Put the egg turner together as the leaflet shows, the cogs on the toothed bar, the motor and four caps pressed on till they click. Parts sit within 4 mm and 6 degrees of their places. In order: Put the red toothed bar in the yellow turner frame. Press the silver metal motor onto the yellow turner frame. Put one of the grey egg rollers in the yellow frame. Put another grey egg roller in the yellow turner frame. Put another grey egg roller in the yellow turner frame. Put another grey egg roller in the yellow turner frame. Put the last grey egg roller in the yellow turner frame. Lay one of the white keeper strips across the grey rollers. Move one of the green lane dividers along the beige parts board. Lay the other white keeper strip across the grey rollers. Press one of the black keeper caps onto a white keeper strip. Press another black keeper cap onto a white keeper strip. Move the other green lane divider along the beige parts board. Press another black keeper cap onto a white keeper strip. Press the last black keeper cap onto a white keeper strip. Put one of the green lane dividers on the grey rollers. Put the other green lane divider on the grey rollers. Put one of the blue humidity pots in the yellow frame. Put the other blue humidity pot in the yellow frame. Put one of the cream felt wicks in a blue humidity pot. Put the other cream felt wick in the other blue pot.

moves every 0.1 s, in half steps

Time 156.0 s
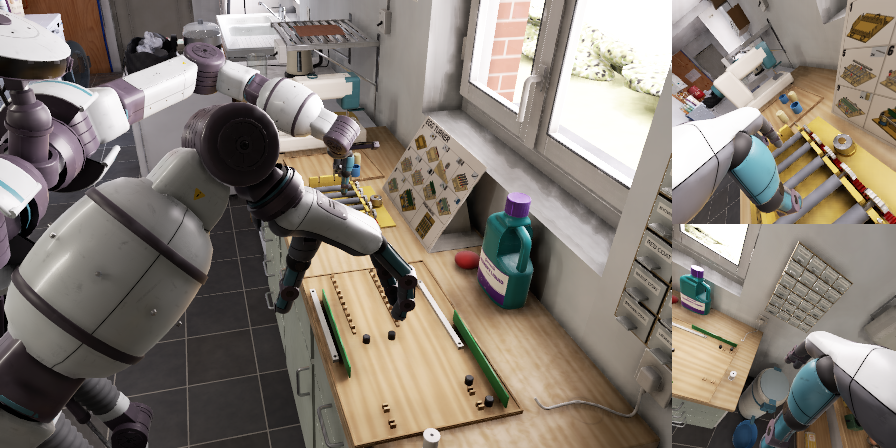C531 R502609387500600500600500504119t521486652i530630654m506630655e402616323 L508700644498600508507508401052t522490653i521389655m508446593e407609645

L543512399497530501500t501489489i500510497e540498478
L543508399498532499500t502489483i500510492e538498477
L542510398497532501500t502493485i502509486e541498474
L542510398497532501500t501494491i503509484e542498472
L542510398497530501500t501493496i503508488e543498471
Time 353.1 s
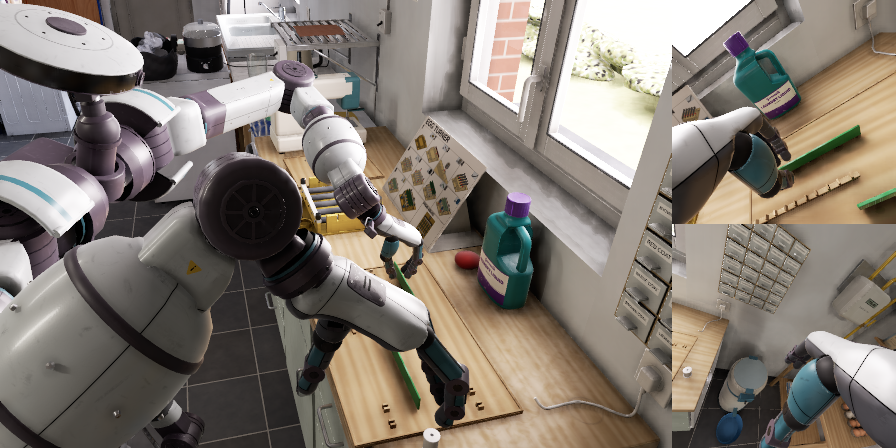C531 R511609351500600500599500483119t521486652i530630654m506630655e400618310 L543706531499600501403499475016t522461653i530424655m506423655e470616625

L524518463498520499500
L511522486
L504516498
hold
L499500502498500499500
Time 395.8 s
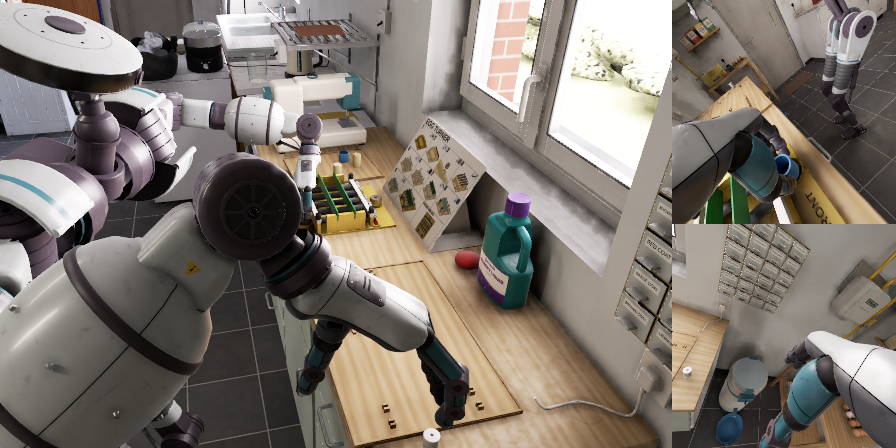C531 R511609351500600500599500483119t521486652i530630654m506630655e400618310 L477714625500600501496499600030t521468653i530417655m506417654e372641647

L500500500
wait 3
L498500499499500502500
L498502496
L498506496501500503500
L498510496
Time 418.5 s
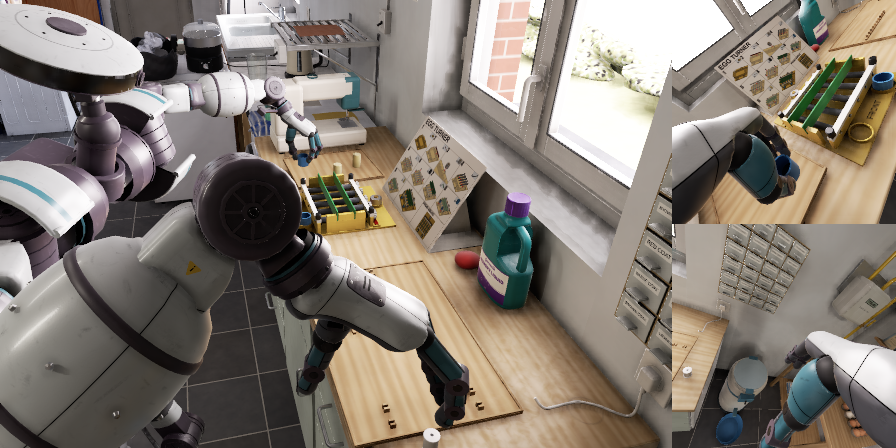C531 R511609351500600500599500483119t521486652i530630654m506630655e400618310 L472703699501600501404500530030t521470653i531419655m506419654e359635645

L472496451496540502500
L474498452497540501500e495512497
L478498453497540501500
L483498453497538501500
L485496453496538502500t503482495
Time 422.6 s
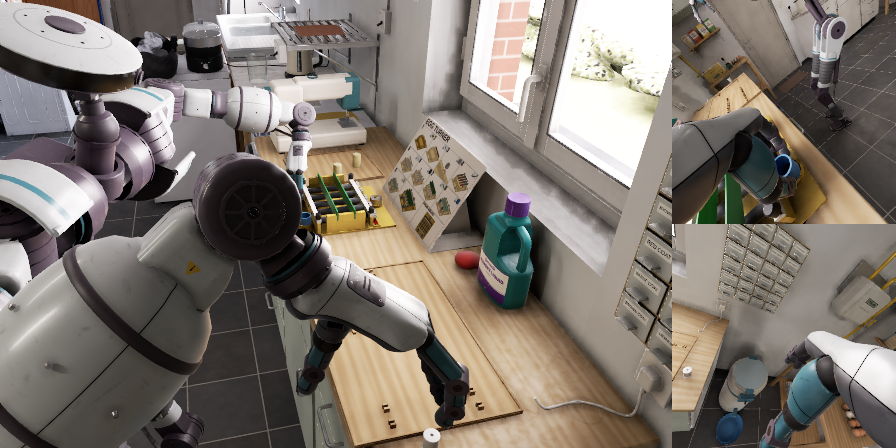C531 R511609351500600500599500483119t521486652i530630654m506630655e399617310 L468717660499600501496499600031t522470653i530419654m506419654e374634649

hold
hold
hold
L502498501
L503502499
L501508498
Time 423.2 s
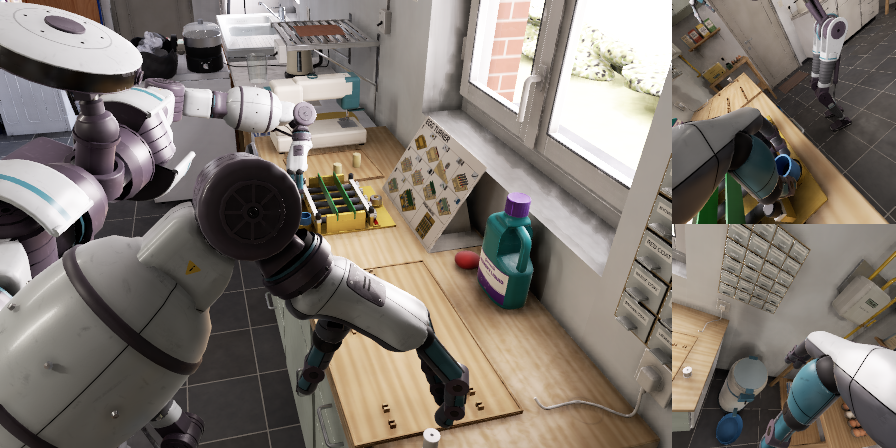C531 R511609351500600500599500483119t521486652i530630654m506630655e399617310 L468717660499600501496499600031t522470653i530418654m506419654e374634649

L500512500
L499512502
L502510501
L502508501
L500500500t501486497i499510497
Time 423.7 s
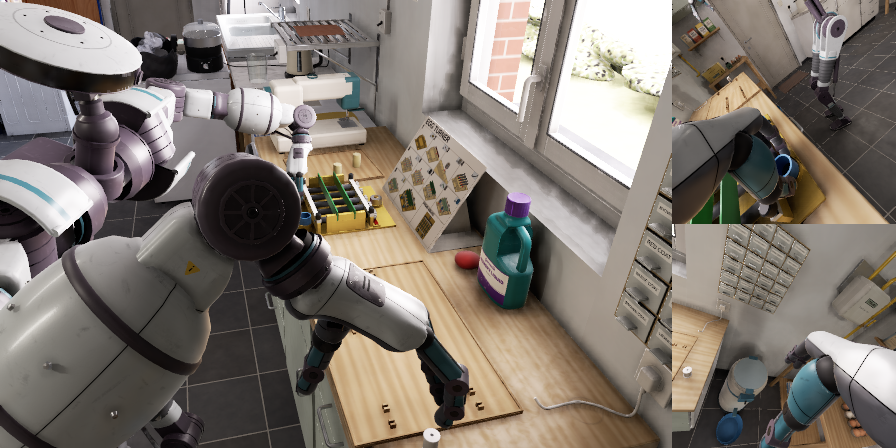C531 R511609351501600500599500483119t521486652i530630654m506630655e399617310 L468719660499600500496499600031t522470653i530419654m506419654e375634649

Lt501485497i499511497m500503499
hold
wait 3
Lt501487498i500509498
Lt500495499i500504499m500501499
Lt500501500i499500500m500499500
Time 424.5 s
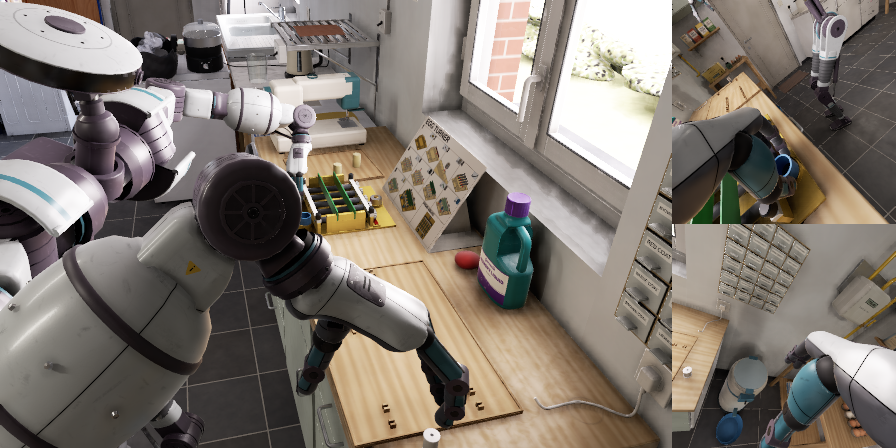C531 R511609351500600500599500483119t521486652i530630654m506630655e399617310 L468719660499600501496499600032t521471653i530418655m506419654e374634649

Li500499500
Lt500501500i500499500m500499500
Li500499500m500499500
Lt500502500i500498500m500497500
Lt500506500i500493500m500493500
Lt500505500i500493500m500493501
Lt500502500
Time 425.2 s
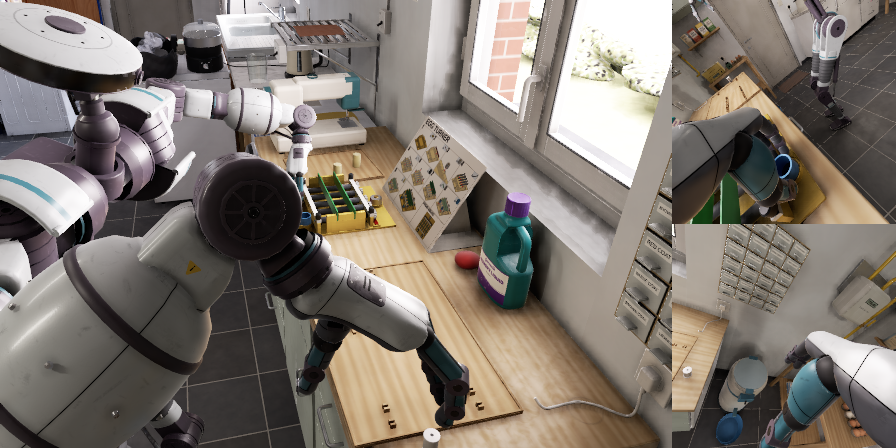C531 R511609351500600500599500483119t521486652i530630654m506630655e399617310 L468719660499600501496499600045t521476653i530411655m506412654e374634649

Lt500499500i500499500m500497500
Lt500498500
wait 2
L500490500
L502474501
L502450501
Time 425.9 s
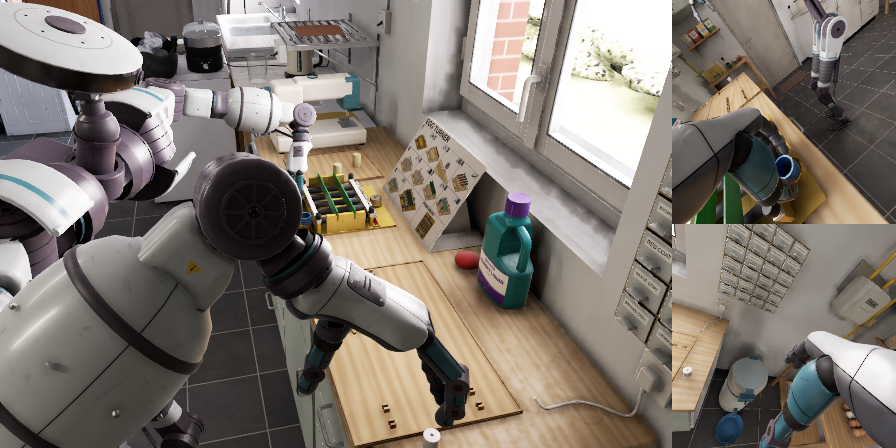C531 R511609351500600500599500483119t521486652i530630654m506630655e399617310 L469717660499600501496499600045t522475653i530410655m505409654e374633649

L504430505501496503500
L512416518501488503500e496494500
L522418533500478500500
L529444547498470499500
L532472557500464500500
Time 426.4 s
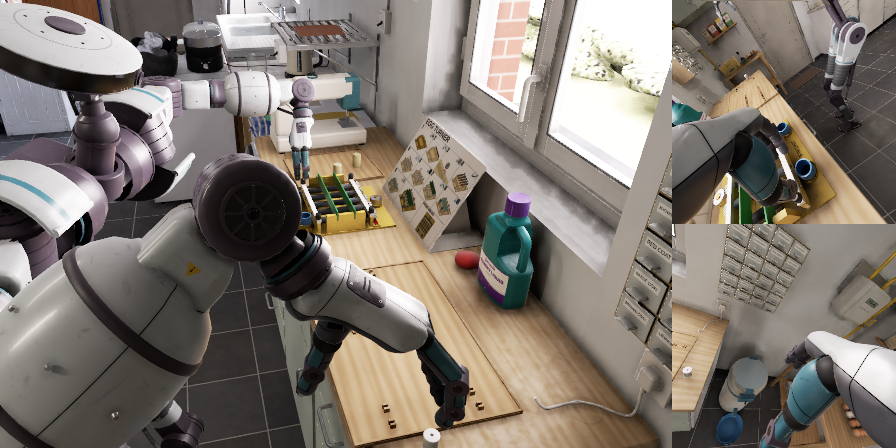C531 R511609351500600500599500483119t521486652i530630654m506630655e400617310 L472698666499600500482499598045t522475653i530410655m506409654e373632649

L535492561500462500500
L538498560501460498500
L536502559501460498500
L536500559503462499500e524504504
L536500559503462499500
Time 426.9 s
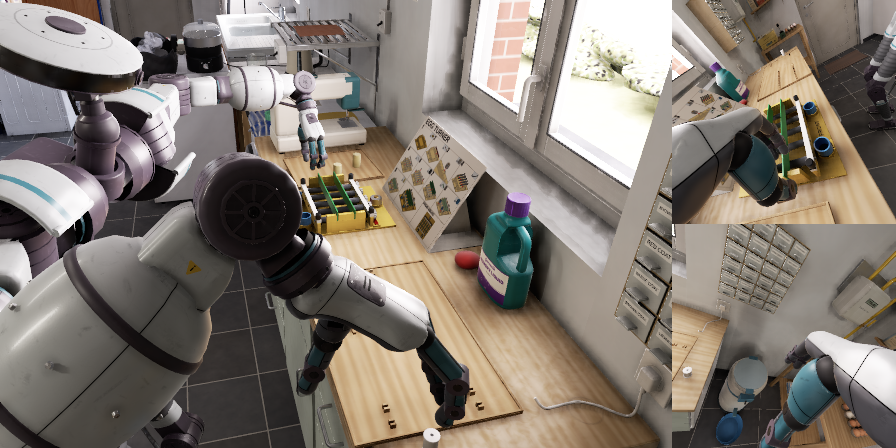C531 R511609351500600500599500483119t521486652i530630654m506630655e400617310 L481697681498600500450499586045t522475653i530410655m506409654e380631650

L536500559501460498500
L535502561501460498500
L535502561504462498500
L536502559504462498500
L536500559501462498500
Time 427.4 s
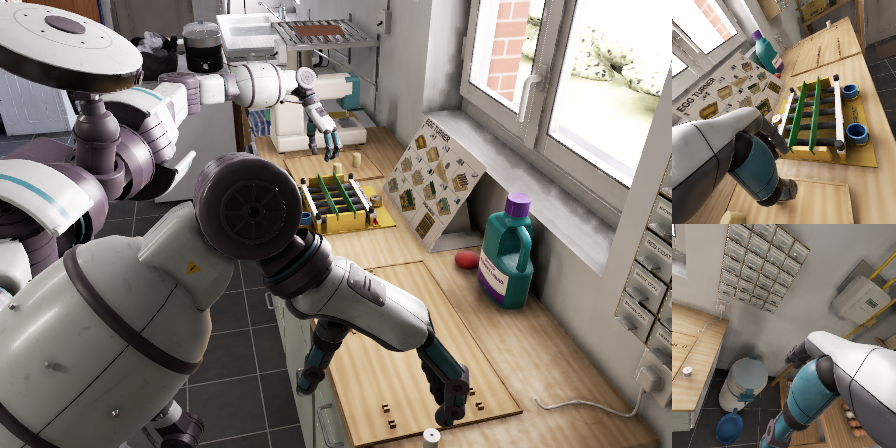C531 R511609351500600500599500483119t521486652i530630654m506630655e399617310 L491697697498600500423499564045t522475653i530410655m506409654e387629651

L536500559501460498500
L534504558503462499500
L530520550503468499500
L523534538504474498500
L514538523504484498500
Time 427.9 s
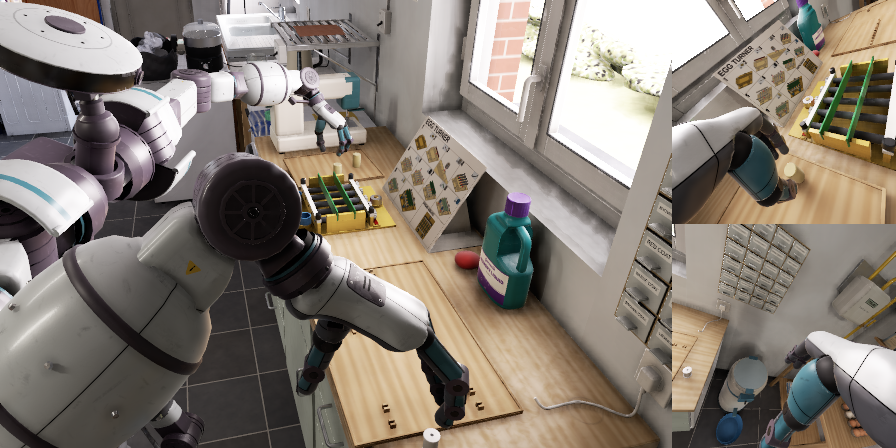C531 R511609351500600500599500483119t521486652i530630654m506630655e399617310 L499700710499600499408499538045t522475653i530410655m506409654e395628651

L504532512e502510497
L501518503
hold
hold
hold
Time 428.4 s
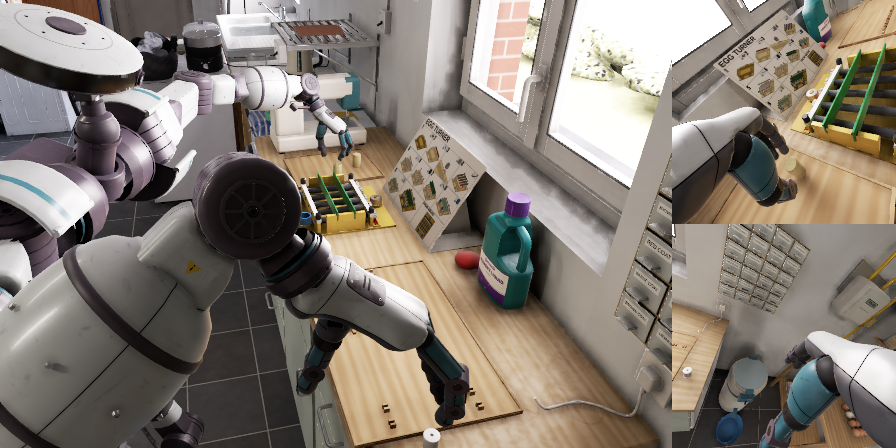C531 R511609351500600500599500483119t521486652i530630654m506630655e400617310 L499704711500600500407499536045t522475653i530410655m506409654e396629651

hold
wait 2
L504506498
L509512497
L517520492
L520528491498498499500
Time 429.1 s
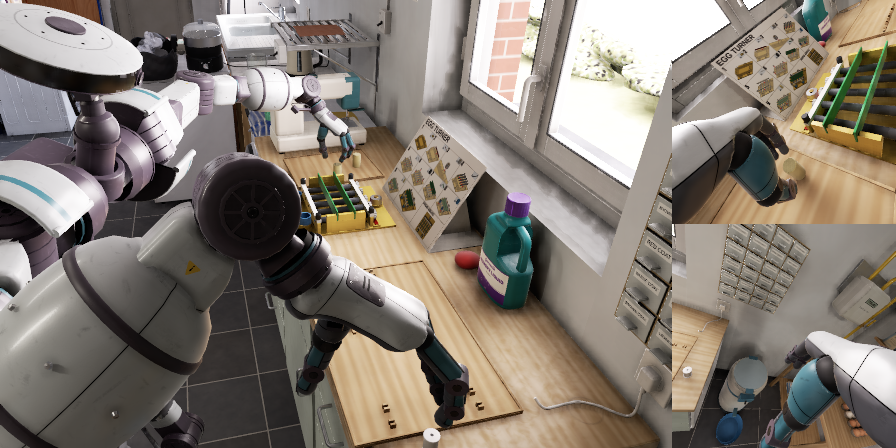C531 R511609351500600500599500483119t521486652i530630654m506630655e400617310 L501707710500600500407499536045t522475653i530410655m506409654e397629651

L515534491
L508532495
L504524498
L500518500
hold
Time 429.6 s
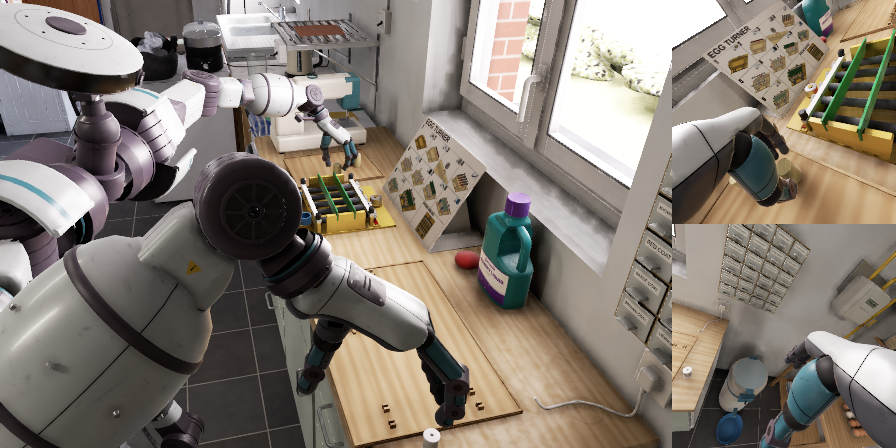C531 R511609351500600500599500483119t521486652i530630654m506630655e400617310 L503714709500600500406500535045t522475653i530410655m506409654e401629651

hold
L500500500
Lt500497500i500504500m500503500
Lt500495500i500505500m500505500
Li500505500
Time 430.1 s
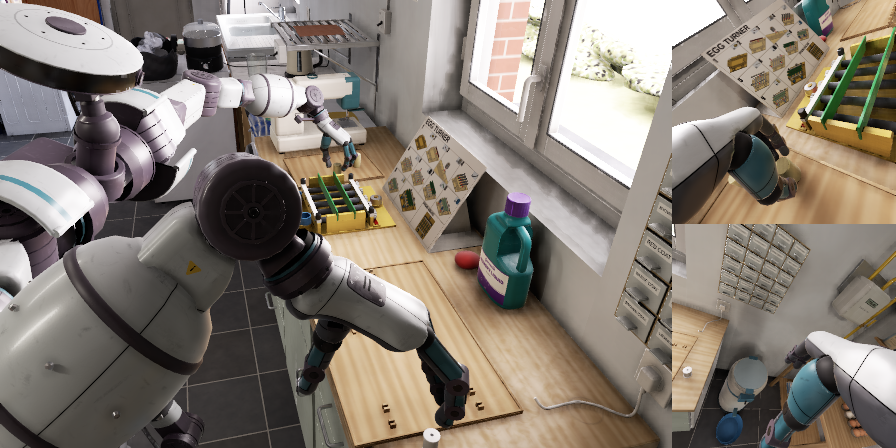C531 R511609351500600500599500483119t521486652i530630654m506630655e400617310 L503714709500600500406500535038t522472653i530414655m506413654e401629651

Lt500496500i500506500m500505500
Lt500496500i500505500m500504500
Lt500496500i500506500m500504500
Lt500496500i500506500m500505500
Lt500496500i500506500
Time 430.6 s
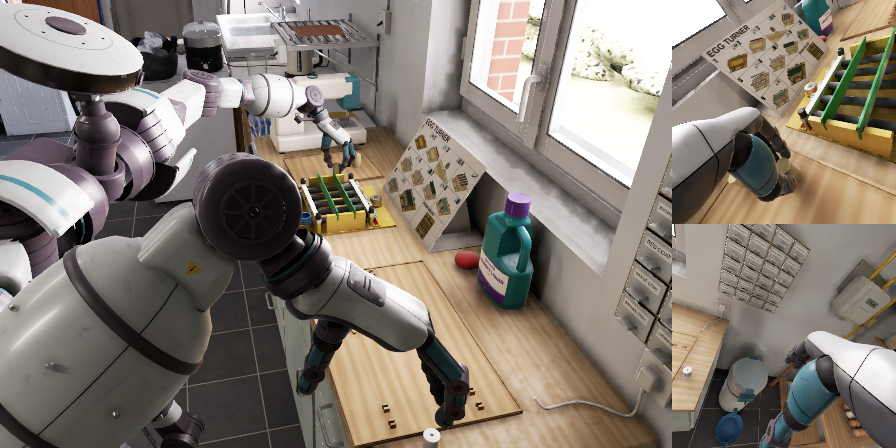C531 R511609351500600500599500483119t521486652i530630654m506630655e400617310 L503714709500600500406500535026t522467653i530421655m506419654e401629651

Lt500501500i500501500m500505500
Lm500505500
Lm500505500
Lt500497499i500503499m500499500
Lt500493499i500505499m500499500
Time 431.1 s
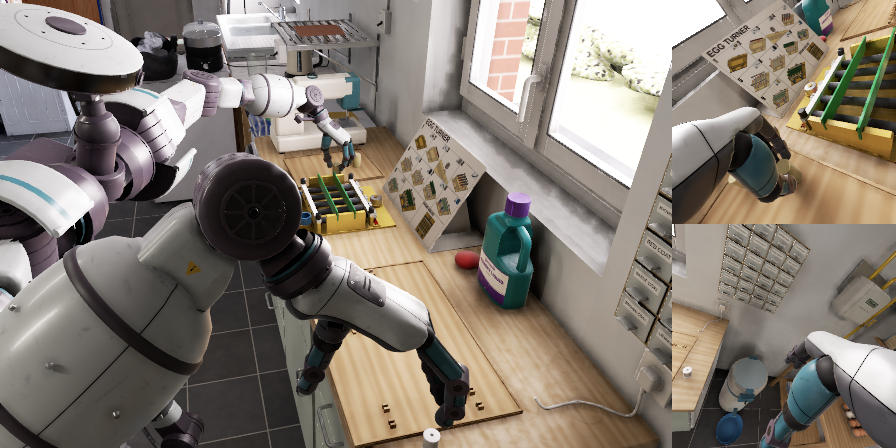C531 R511609351500600500599500483119t521486652i530630654m506630655e400617310 L503714709500600500406500535025t522468653i530422655m505423655e401629651

Lt500489498i499507498m500500499
Lt500492499i499505499m500502499
L500494500i499506499
L500484500
L501466498i500506498
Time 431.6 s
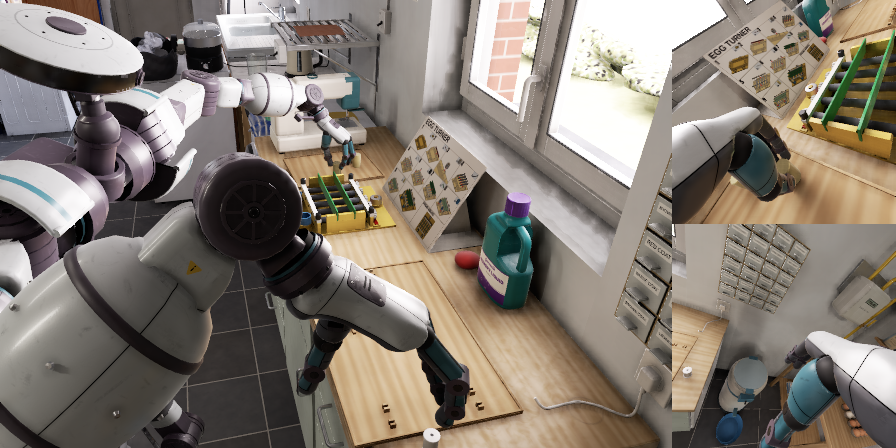C531 R511609351500600500599500483119t521486652i530630654m506630655e400617310 L503712709500600500406500535023t521466653i530423655m505423654e400629651

L499442497
L495422485500506500500
L489412469500514500500
L483422446499522502500t502492498m501502499e458504499
L478444424499530502500t502491498i500506498m501503499
